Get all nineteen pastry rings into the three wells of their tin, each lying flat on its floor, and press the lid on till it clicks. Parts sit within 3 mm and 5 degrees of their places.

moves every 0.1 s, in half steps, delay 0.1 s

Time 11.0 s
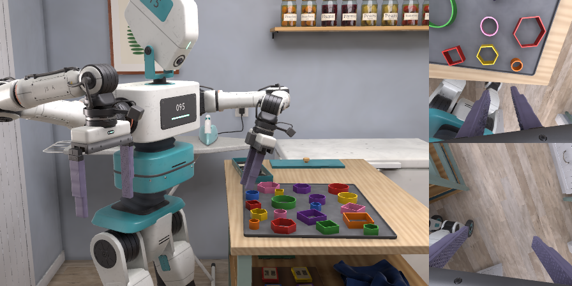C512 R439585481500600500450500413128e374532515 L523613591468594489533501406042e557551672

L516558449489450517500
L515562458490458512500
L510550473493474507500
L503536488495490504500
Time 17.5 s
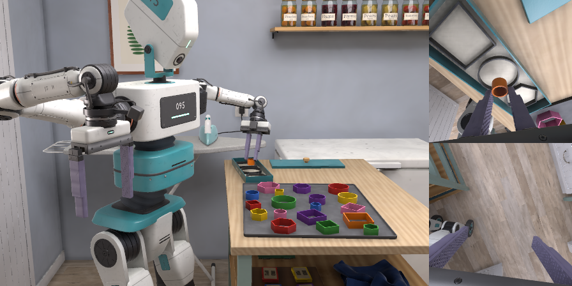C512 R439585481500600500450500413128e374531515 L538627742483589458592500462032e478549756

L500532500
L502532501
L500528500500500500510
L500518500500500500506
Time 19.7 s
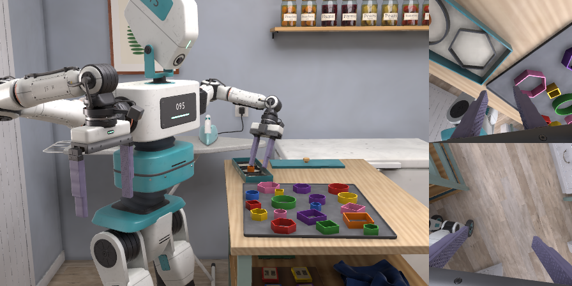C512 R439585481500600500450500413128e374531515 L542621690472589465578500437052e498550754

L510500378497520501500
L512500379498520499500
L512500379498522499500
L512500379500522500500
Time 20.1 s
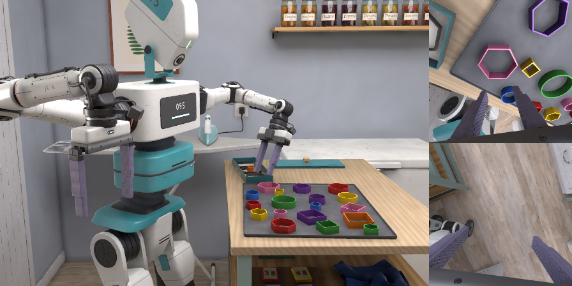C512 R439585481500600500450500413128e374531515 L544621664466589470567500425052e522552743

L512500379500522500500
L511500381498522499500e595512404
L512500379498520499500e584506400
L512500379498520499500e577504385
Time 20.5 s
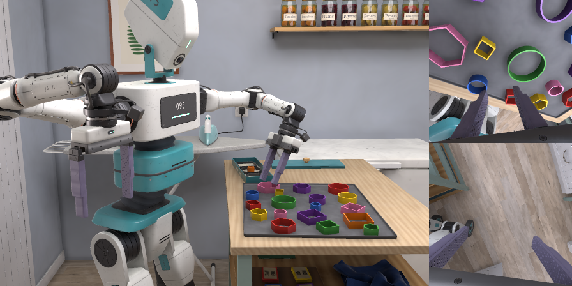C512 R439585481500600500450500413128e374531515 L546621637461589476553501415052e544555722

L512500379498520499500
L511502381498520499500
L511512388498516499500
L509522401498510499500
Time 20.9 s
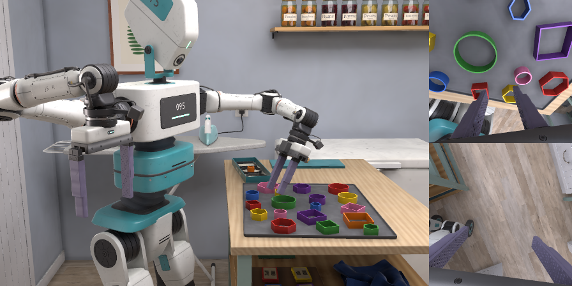C512 R439585481500600500450500413128e374531515 L548622611458589483540501408052e555557694

L505528437
L504530472
L503520492
hold
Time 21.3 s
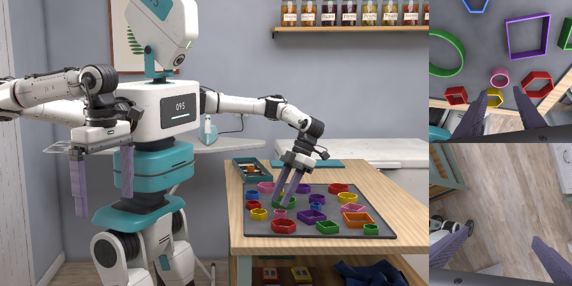C512 R439585481500600500450500413128e374531515 L549628602458589483538500408052e556560685

hold
L502500501
L502502501
L502516501
L502528501
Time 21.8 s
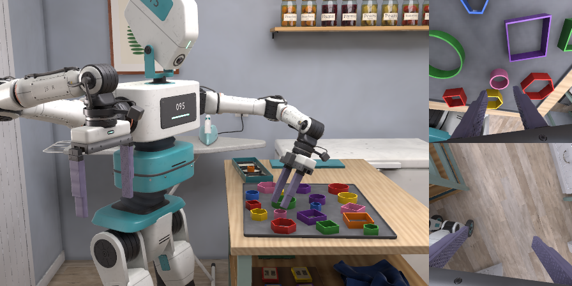C512 R439585481500600500450500413128e374531515 L549630602458589483539500408052e556561685

L501528498
L501522498500500500485
L500514500
hold
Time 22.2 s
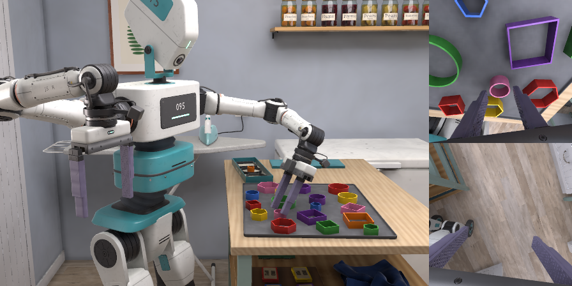C512 R439585481500600500450500413128e374531515 L549634602458589483539500408042e556563685

hold
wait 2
L498486499500500500495
L498466503
L500440519e501466524
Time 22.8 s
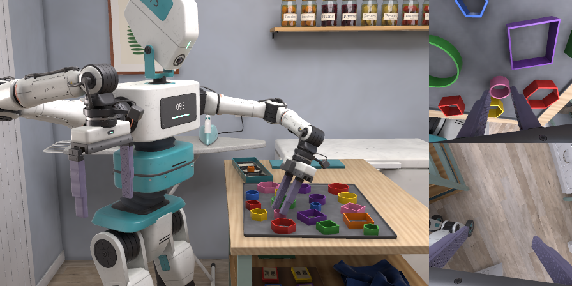C512 R439585481500600500450500413128e374531515 L549632602458589483539500408041e556562685

L497426541500498500500
L492446578500492500500
L489474609499488502500
L487492623501482503500
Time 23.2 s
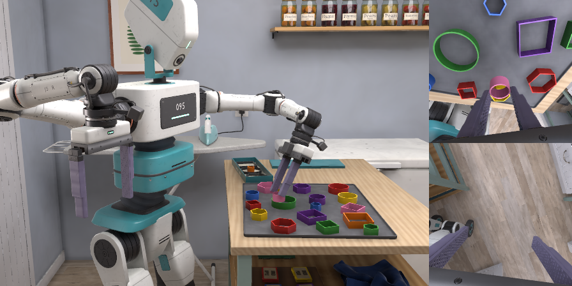C512 R439585481500600500450500413128e374531515 L548620614460590480543499410041e553556703

L487498623502480501500
L488500621502478501500
L489502624501478503500
L488502626501478503500
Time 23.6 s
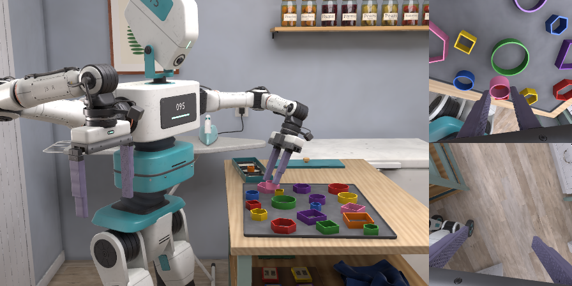C512 R439585481500600500450500413128e374531515 L546619641463589474557499418041e537555730

L489502624502478501500
L488502621502480501500
L490500622502480501500
L489500624502478501500e390488553
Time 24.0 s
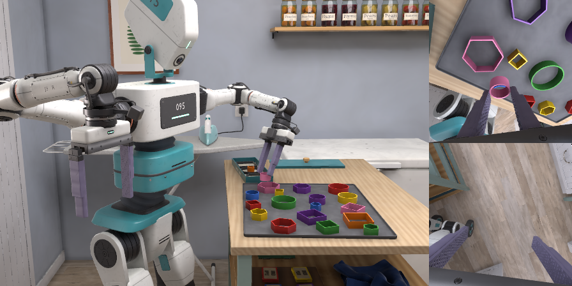C512 R439585481500600500450500413128e374531515 L544619668468589468570499428041e513551748

L489500624502478501500e393492540
L490500622502478501500e398492529
L490502622502478501500e413492517
L489502624502478501500e421494511
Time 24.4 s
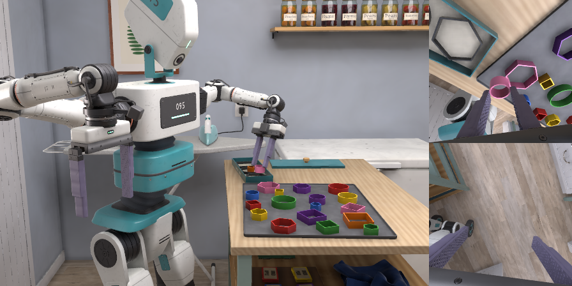C512 R439585481500600500450500413128e374531515 L541619699474589462582500443041e491549755

L491500625502478501500
L492502623503480499500
L490504622503480499500
L490510615502484501500e477500499
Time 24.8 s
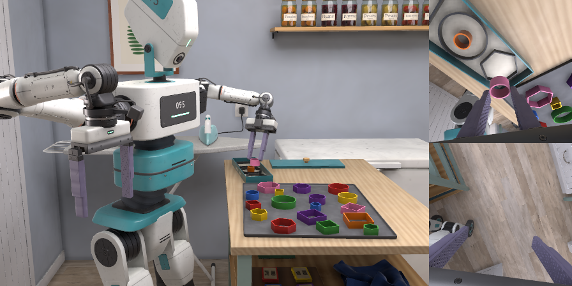C512 R439585481500600500450500413128e374530515 L539619723480589459590500456041e478548756

L491520602502490501500e493510500
L495526566e504508500
L499528531
L502518511
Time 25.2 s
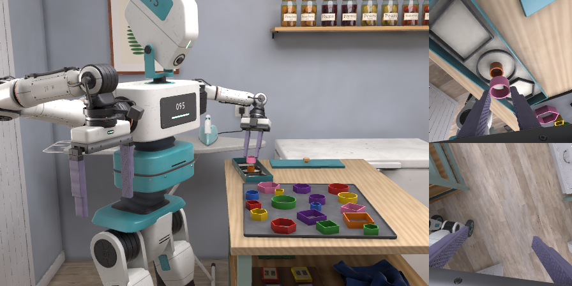C512 R439585481500600500450500413128e374531515 L538624741482589458592500462041e477549756

hold
hold
hold
L500508500
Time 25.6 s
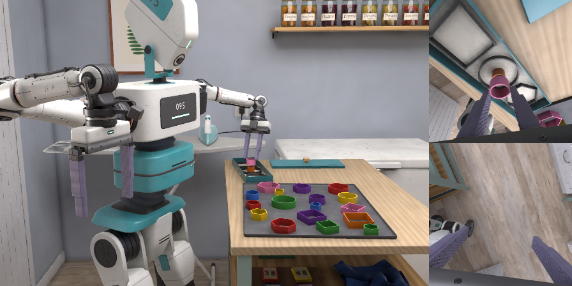C512 R439585481500600500450500413128e374531515 L538625742482589458592500461041e478549756

L500518500
L500526500
L500530500
L500530500
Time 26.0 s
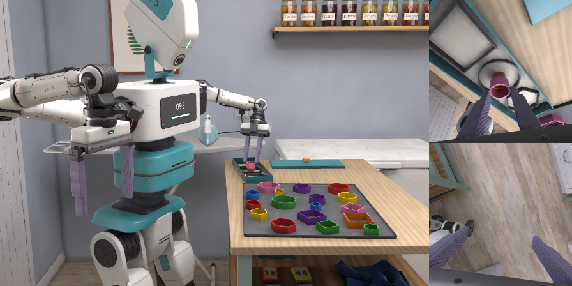C512 R439585481500600500450500413128e374531515 L538630742482589458592501461041e479550756

L502526501501500498510
L500516500500500500507
L500506500
hold
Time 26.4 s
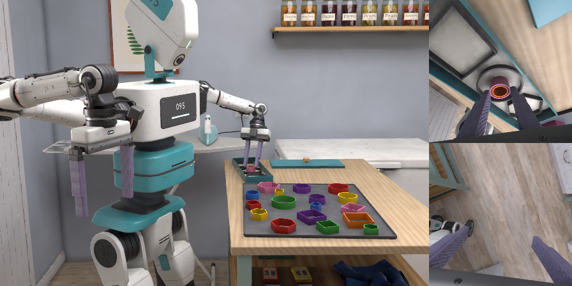C512 R439585481500600500450500413128e374531515 L538634742482589458592500461048e480551756

hold
hold
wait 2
L500484500
L500464496
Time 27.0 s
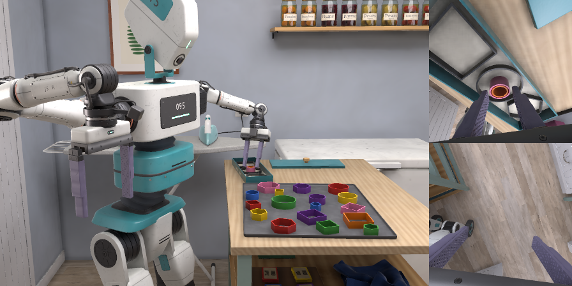C512 R439585481500600500450500413128e374531515 L538633742482589458592500461048e480550756

L498446470500506500500e484492499
L494438436500514500500e484492499
L491458406500528500500e500494500
L488484385500540500513e526498500
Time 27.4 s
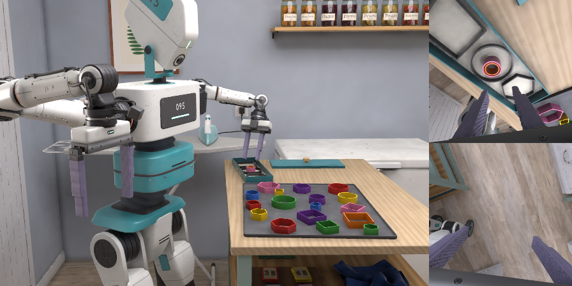C512 R439585481500600500450500413128e374531515 L537622730478590461587500451048e478548756

L490496375497544501500e548504500
L490498375497546501500
L490500375499546502500
L489500374499546502500
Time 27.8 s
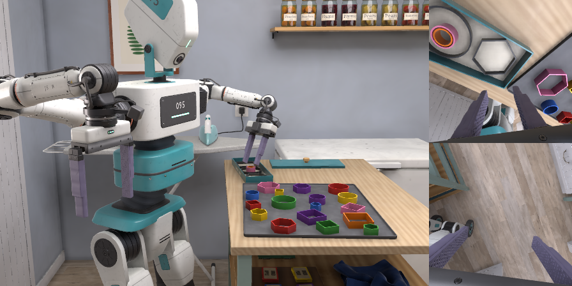C512 R439585481500600500450500413128e374530515 L534621702466589471565501424061e491549755

L490500375497546501500
L491500378498544499500
L492500376498544499500
L494502377497544501500
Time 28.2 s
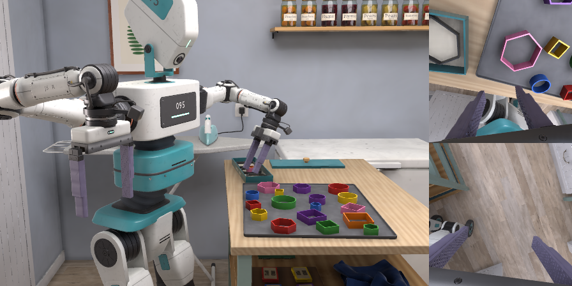C512 R439585481500600500450500413128e374530515 L532621672457589487531501405061e517551746

L494512384497538501500
L494522399498528499500
L496528433498516499500
L499528468
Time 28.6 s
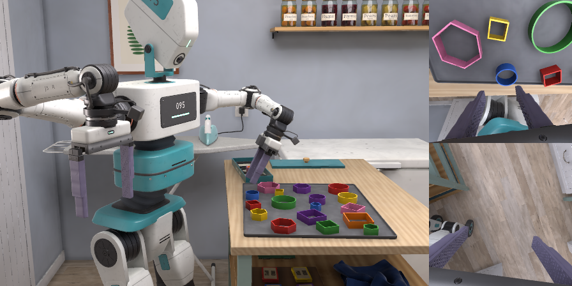C512 R439585481500600500450500413128e374530515 L530625654455589495513501401061e538556729

L500518488
L501508498
hold
L502500501500500500500
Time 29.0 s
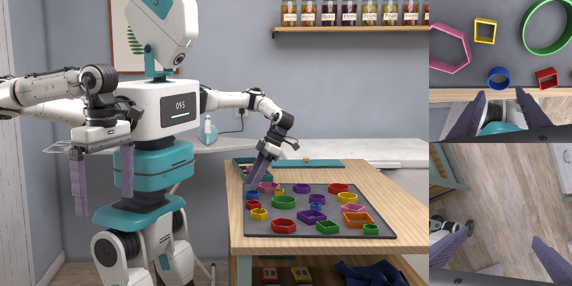C512 R439585481500600500450500413128e374530515 L530628652455589494513500401061e539556728

hold
L500502500
L500514500
L500528500
L500530500
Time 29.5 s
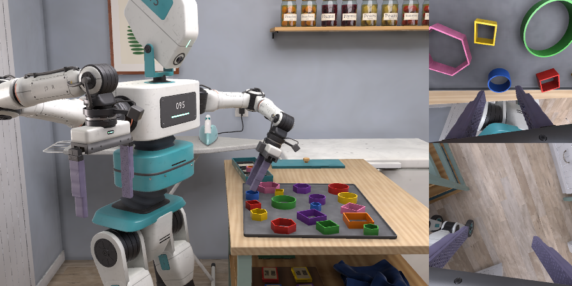C512 R439585481500600500450500413128e374530515 L530631652455589494513500401061e540557727

L500522500500500500485
L501512498
L500506500
hold
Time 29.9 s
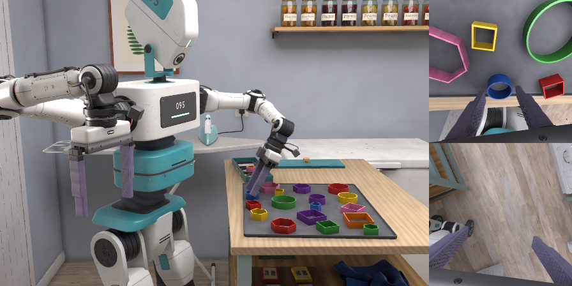C512 R439585481500600500450500413128e374530515 L531634652455589494513500401053e540558727

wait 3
L500500500500500500495
hold
hold
L500482500
L501462503
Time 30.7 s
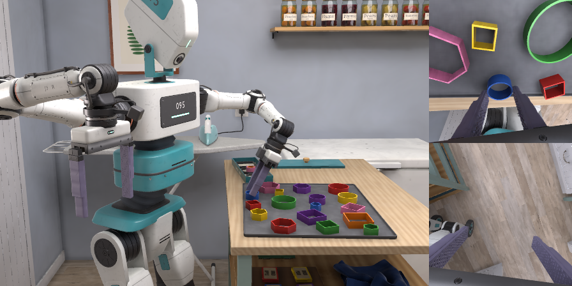C512 R439585481500600500450500413128e374530515 L530634652455589494513500401049e540558727

L502438523500496500500
L502428549500488500500
L503448583499476502500
L507476611501464503500
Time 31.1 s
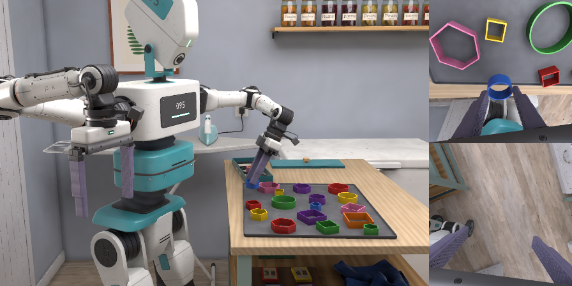C512 R439585481500600500450500413128e374530515 L531620663457589489523499403049e529553738

Re502500501 L508494624501456503500e367488583
L507500626502454501500
L508500624502454501500
L510500628503454499500
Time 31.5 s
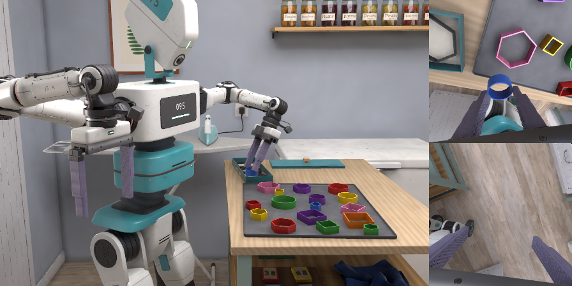C512 R439585481500600500450500413128e374530515 L533619687461589476551499414049e500550753

L513502627503454499500e397494519
L511502626503454499500e415500510
Re499508497 L511502626502454501500
L513502627502454501500
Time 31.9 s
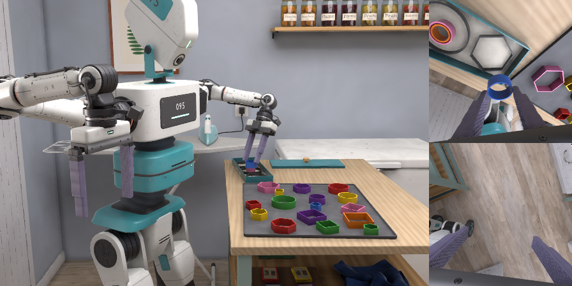C512 R439584481500600500450500414128e374531515 L535619715472589464578499437049e480550756

L512510622502460501500
L510520609503470499500
L507528574503484499500
L505530537503494499500
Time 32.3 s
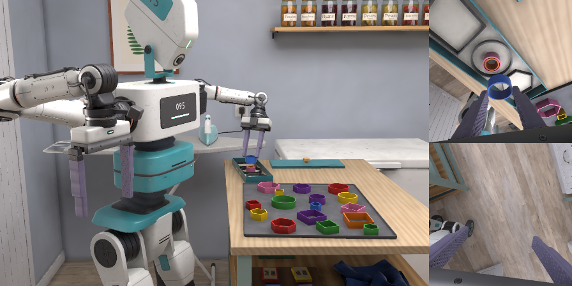C512 R439585481500600500450500413128e374531514 L537622739482589457592499461049e476549756

L506520513
hold
hold
L500500500
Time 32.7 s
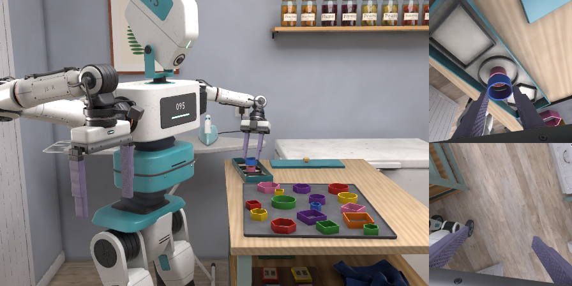C512 R439585481500600500450500413128e374531514 L538625742483589458592500462049e477550756

hold
L500508500
L500516500
L500526500
L500532500
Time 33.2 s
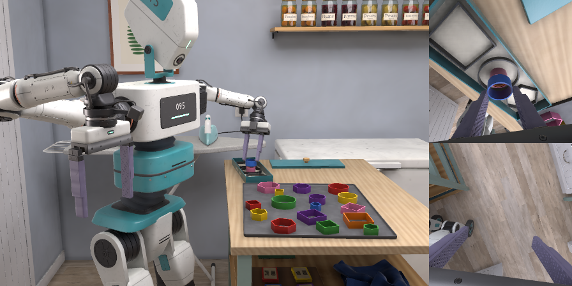C512 R439585481500600500450500413128e374531514 L538628742483589458592500462049e478550756

L500532500
L500528500500500500510
L500516500500500500507
hold
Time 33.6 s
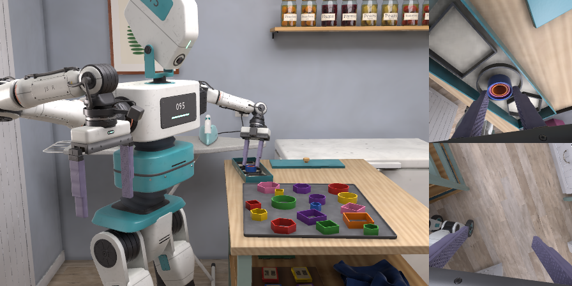C512 R439585481500600500450500413128e374531514 L538634742482589458592500462049e480551756

hold
hold
hold
L500484500e493502500
L502466497e491498499
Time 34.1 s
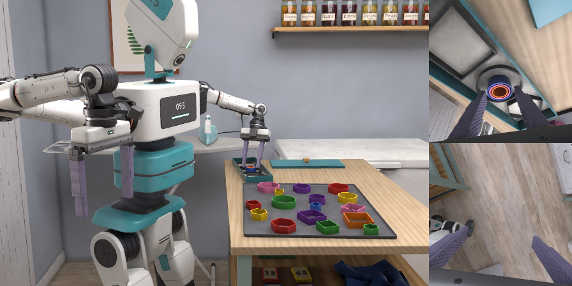C512 R439585481500600500450500413128e374531514 L538634742483589458592500462056e479551756

L512446474e498490499
L524438449500502500500e507490500
L538456420502506501500e529496500
L552480398500508500513e553502499
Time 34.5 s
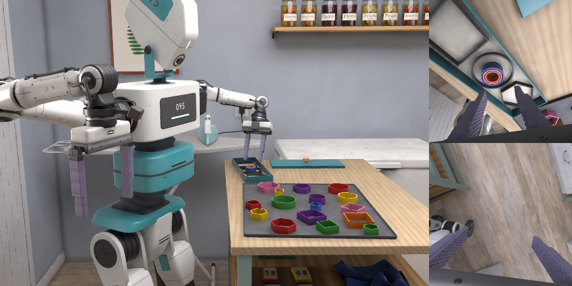C512 R439585481500600500450500413128e374531514 L543622732482590459592500460056e481550756

L556496388499508502500e567506496
L556498388497508501500
L554500387498508499500
L554500387498508499500
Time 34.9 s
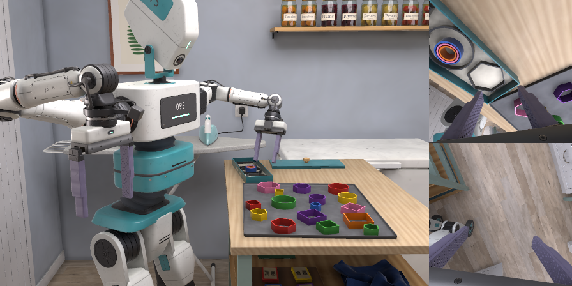C512 R439585481500600500450500413128e374531514 L553621710479589460589501455069e497551754

L556500388498508499500
L554500390498508499500
L554500390500508500500
L556500388500510500500
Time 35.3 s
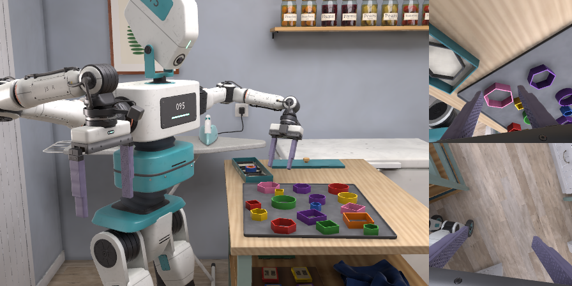C512 R439585481500600500450500413128e374531514 L565621685476589461586501449069e518552746

L556500388499510497500
L554500390499508497500
L554500390498508499500e583502420
L554502390498508499500
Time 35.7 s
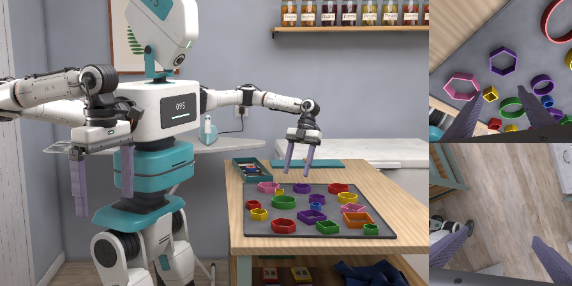C512 R439585481500600500450500413128e374531514 L579621657473589463582501442069e538554729

L552510398499506497500
L544522410501504498500
L529528440
L515530474
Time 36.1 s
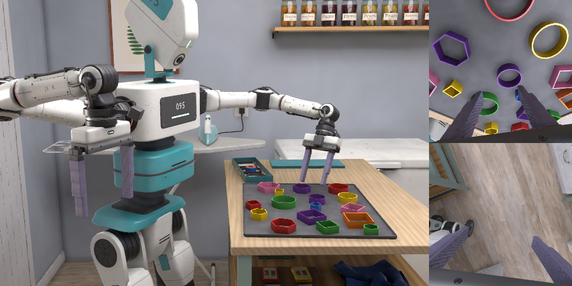C512 R439585481500600500450500413128e374531514 L587624639472589465579501439069e550556711

L506520494
hold
hold
hold
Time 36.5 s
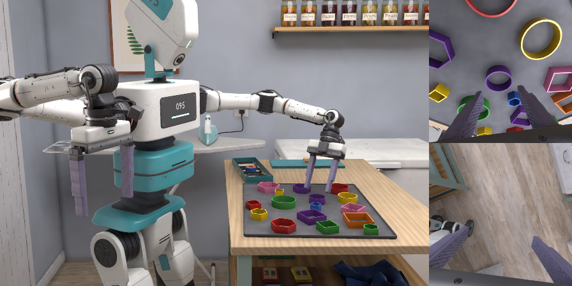C512 R439585481500600500450500413128e374531514 L588628637472589464579500439069e550557710

L499516502
L499530502
L500532500
L500522500500500500485
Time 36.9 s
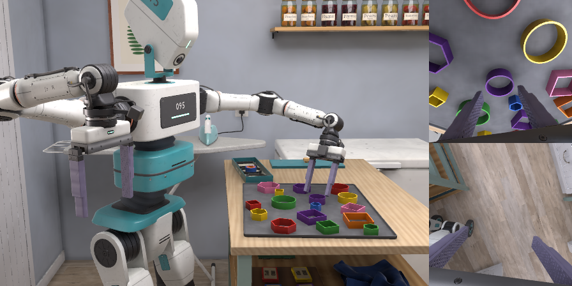C512 R439585481500600500450500413128e374531514 L588632637472589464579500439069e550559709

L500512500
L500506500
L500502500
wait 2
L500502500498500499495
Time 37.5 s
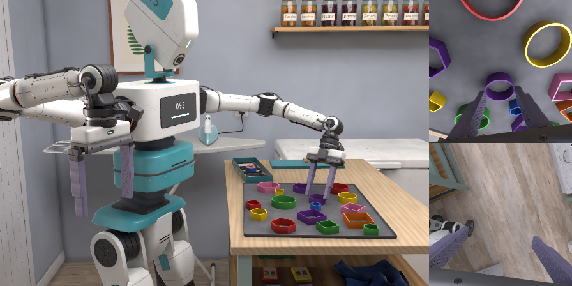C512 R439585481500600500450500413128e374531514 L588634637472589464580500439058e550560709

hold
L500502500500500500500
hold
hold
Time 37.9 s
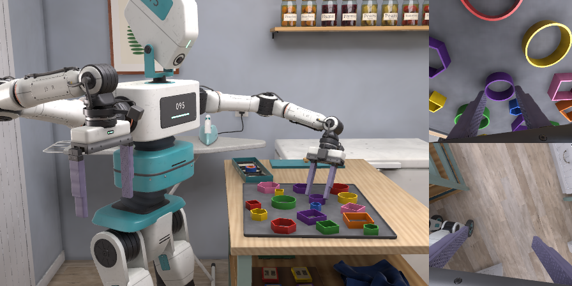C512 R439585481500600500450500413128e374531514 L588634637472589464579500439058e550560709

L500486500
L500466504
L493438519
L479426539500498500500e478466548
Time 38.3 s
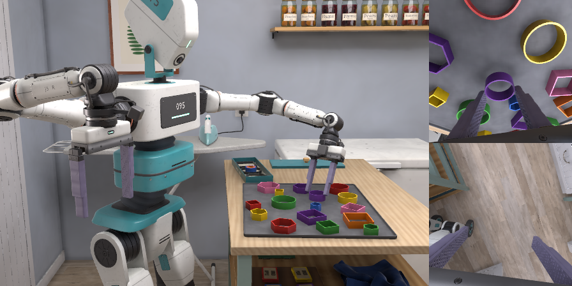C512 R439585481500600500450500413128e374531514 L588627639473589464580500439058e549557712

L463444572500492500500
L450476599499488502500
L447492611499484502500
L443498613501482503500
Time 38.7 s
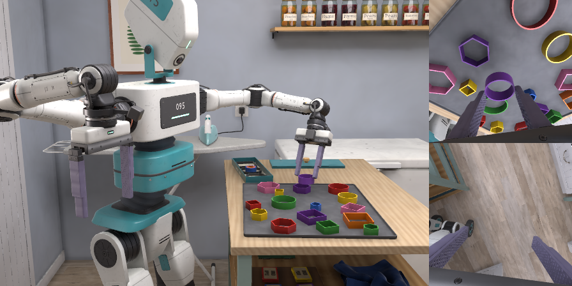C512 R439585481500600500450500413128e374531514 L578619659477589461585499447058e536553732

L443502613501482503500
L444502612501482503500
L446500613501484503500
L446500613500484500500e396496550
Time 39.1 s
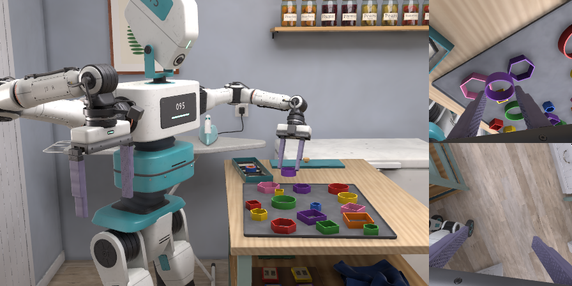C512 R439585481500600500450500413128e374531514 L565619687483589458592500461058e513552748

L445502615500482500500e393498540
L444500612501482503500e398500529
L444500612501482503500
L446502613502482501500
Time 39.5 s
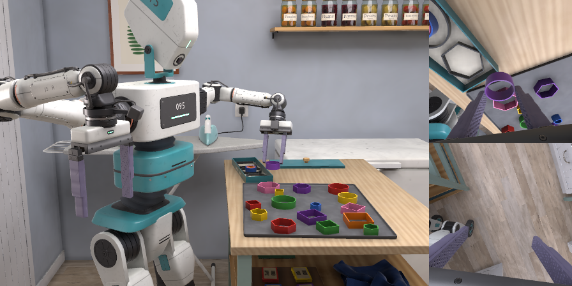C512 R439585481500600500450500413128e374532514 L554619709488589456596500473058e490551755

L446500613502482501500
L446502613502484501500e423500501
L449510605500488500500
L455520592500490500500
